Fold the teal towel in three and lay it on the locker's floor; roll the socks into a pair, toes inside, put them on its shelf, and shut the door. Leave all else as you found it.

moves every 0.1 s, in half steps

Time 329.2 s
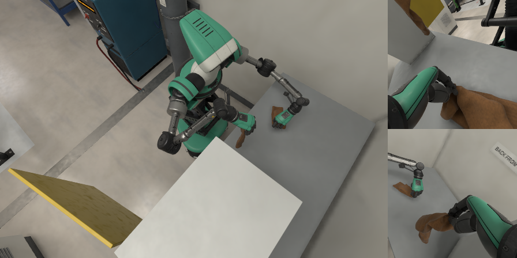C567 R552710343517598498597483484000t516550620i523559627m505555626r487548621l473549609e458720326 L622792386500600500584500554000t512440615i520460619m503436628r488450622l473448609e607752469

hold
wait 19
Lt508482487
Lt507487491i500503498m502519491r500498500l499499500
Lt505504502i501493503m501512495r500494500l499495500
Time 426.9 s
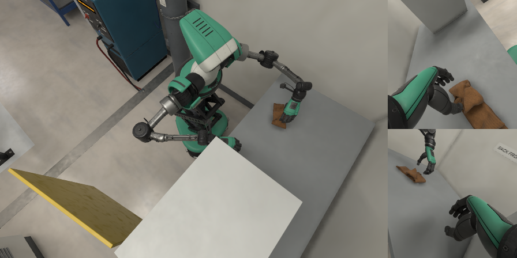C567 R542759335537593497593463495031t515523624i521570625m504570625r487571622l473572609e419734346 L628773391506599516538483591064t515491625i521414625m504411625r487414621l472412609e611745480

L485546463527496490500m500505500
L487548467525496488500t501483499i500509500
L492552479519498490500t500500499i500501500r500501500
L495550490511498493500t500503500
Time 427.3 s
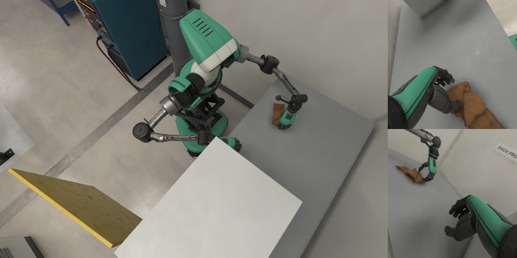C567 R542759335537593497593463495031t515523624i521570625m504570625r487571622l473572609e419734346 L626783385512594533534465587050t516483624i521420625m504416625r487415621l472414609e609746468

L500548504
L503544510
L503534510
L502522506
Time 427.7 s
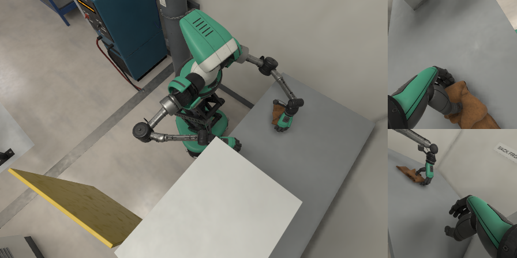C567 R542759335537593497593463495031t515523624i521570625m504570625r487571622l473572609e419734346 L626792386513593535533463587059t515490625i521417625m504416625r487416621l472414609e608749469

hold
L500504502
hold
hold
Lt500499500i500501500r500505500l500504500
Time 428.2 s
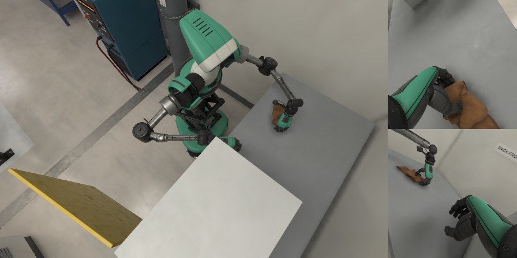C567 R542759335537593497593463495031t515523624i521570625m504570625r487571622l473572609e419734346 L626793387513593534533463587058t515490625i521417625m504416625r487416621l472414609e608749469

L502504504502500500500t500490499i500506500m500503500r500507500l500506500
L502504506t501475496i500513499m500507499
L502504506t502470494i500516498m500509499r500504500l500504500
L502504506t503463487i500521495m500514497r500506500l500506500
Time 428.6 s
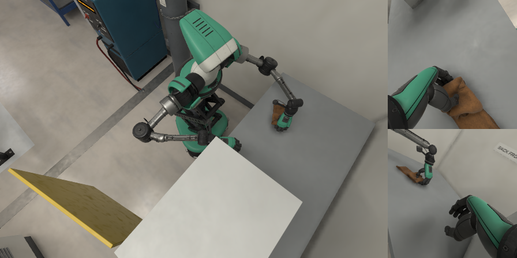C567 R542759335537593497593463495031t515523624i521570625m504570625r487571622l473572609e419734346 L626794387513593535533463587022t516465621i521432624m504424624r487423622l472421609e608749470

Lt503468486i499521494m500515497r500509500l500509500
L500502504t502482492i499515496m500512498r500510500l500509500
L500502504t501492498i500512498m500506500r500508500l500508500
L502504506t500497500i500510499r500507500l500507500
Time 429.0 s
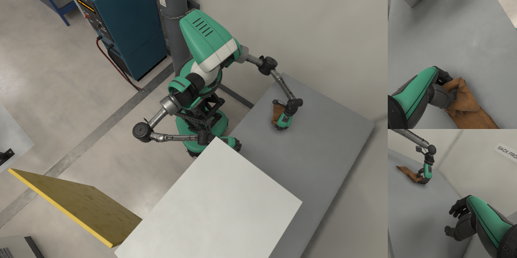C567 R542759335537593497593463495031t515523624i521570625m504570625r487571622l473572609e419734346 L627794388513593535533463587006t517457619i520436624m504434623r487434622l472431609e608750470

Lt500498501i500509499r500506500l500506500
L502504504t499501501i500506499m500503500r500505500l500505500
L500504504t500498500i500507498m500503500
L502504506t501489496i500511496m500505499r500502500
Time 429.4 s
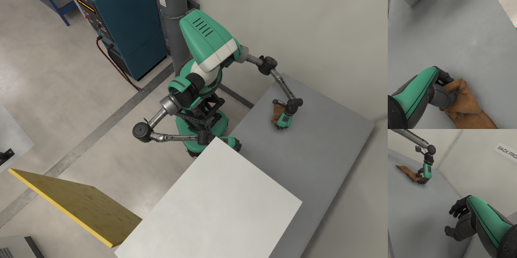C567 R542759335537593497593463495031t515523624i521570625m504570625r487571622l473572609e419734346 L627795389513593535533462587008t516461621i521438625m504437624r487440622l472438609e608750471

Lt501485494i500513496m500506499l501501500
L502504506t503473486i499519492m501509497r500502500
L500506506t504470483i499522491m501510496l500501500
L500506506t504469482i499523490m501510496r500502500l500502500
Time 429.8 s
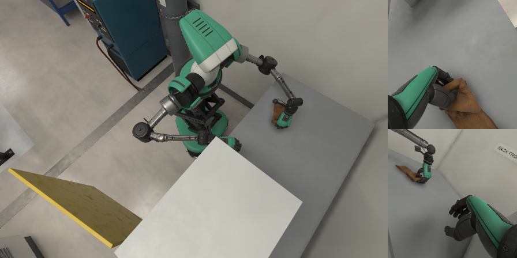C567 R542759335537593497593463495031t515523624i521570625m504570625r487571622l473572609e419734346 L627795390514593535533463587005t518458621i523439625m504439624r487441622l472439609e608750472

L502506504m500511496r500502500
L502506504t503469482i496524490r500503500l500502500
Lm500512496l500502500
Lt502468482
Lt502468481i496525489r500502499l500502500
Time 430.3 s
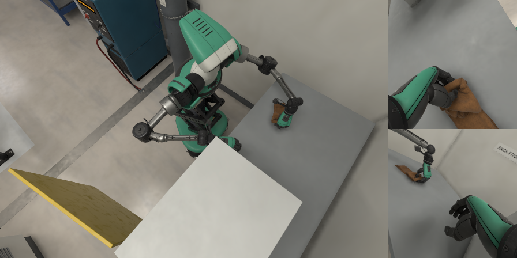C567 R542759335537593497593463495031t515523624i521570625m504570625r487571622l473572609e419734346 L627795390514593535533463587004t519458621i524439625m504440625r487443622l472442609e608750472

Lt502467481i496526489m501512495r500502499
hold
hold
L502504504496500502500i500528488m500512495r500502500l500501500
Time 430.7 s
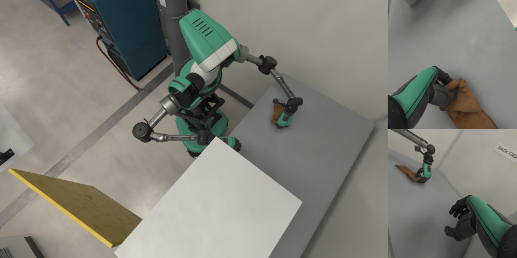C567 R542759335537593497593463495031t515523624i521570625m504570625r487571622l473572609e419734346 L627795390513593535533463587003t517458621i519438626m505440625r487444622l472444609e608750472

L502500506490498505500t504467480
L503494510481498508500
L503488512473496510500t503466480m500513495r501502500l500501500
L503484514467496511500
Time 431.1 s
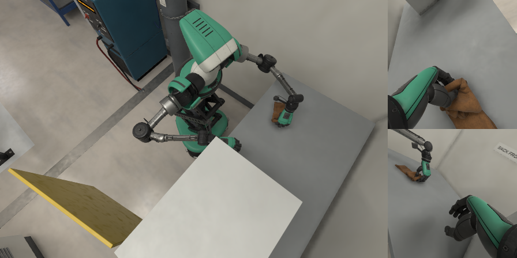C567 R542759335537593497593463495031t515523624i521570625m504570625r487571622l473572609e419734346 L628793391509597524534475591003t519458621i523439626m504441625r487445622l472445609e608752479

L503482514465494513500m501513494e497510564
L505480514463494513500t503465479i496529487r500503499l500501500
L505480512463494513500
L505480514463496513500m501514493
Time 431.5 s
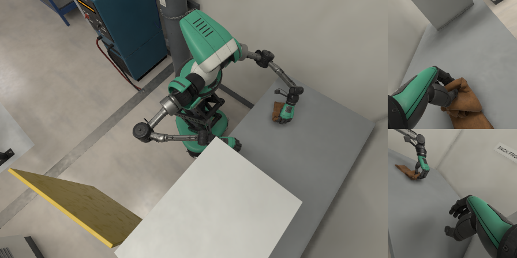C567 R542759335537593497593463495031t515523624i521570625m504570625r487571622l473572609e419734346 L628790392500600499531501595003t519457621i523438627m504441626r487447622l472446609e607754491

L503482518463496513500
L506482528463496513500
L509482535463496511500
L512482543463496511500
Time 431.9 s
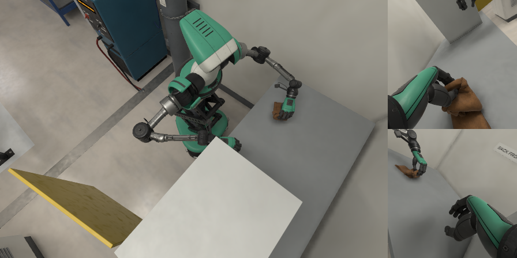C567 R542759335537593497593463495031t515523624i521570625m504570625r487571622l473572609e419734346 L629786396492596473527528592003t519457621i523438627m505441626r487447622l472446609e603757504

L514484549465498511500l500501500
L514488553465498511500
L514496555463498511500
L515510557463498511500
